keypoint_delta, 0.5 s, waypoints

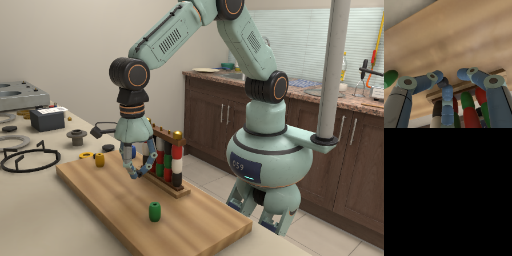R -132 356 711, 4 100 1, 23 -2 97, 22, tips 0 -18 147, 22 13 146, -13 6 145. Base. Camera 450, 1 31 95, 100 -4 0

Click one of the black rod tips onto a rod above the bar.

R496494493512500517485501488t500503499i500500500m502497498
